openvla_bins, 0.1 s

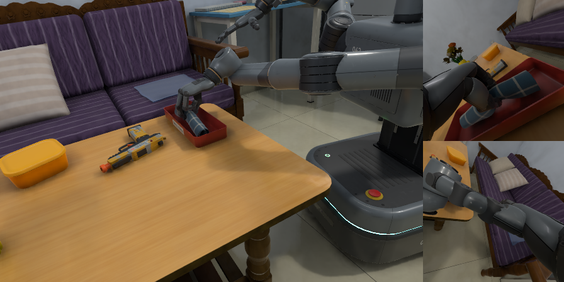R 126 -361 1023, 2 86 51, -99 -3 10, 96, tips 125 9 36, 33 143 96, 6 153 101, -22 144 97. L -84 -91 911, -19 91 36, 87 -2 49, 16, tips 17 -26 124, 25 -58 125, 6 -59 125, -13 -40 65. Base. Camera 862, -11 -86 -50

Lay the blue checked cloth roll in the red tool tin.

128 128 128 128 128 128 255 128 128 128 128 128 128 128 128 128 128 128 128 131 130 130 133 132 119 4 128 128 128 128 128 128 128 128 128 128 128 128 128 128 128
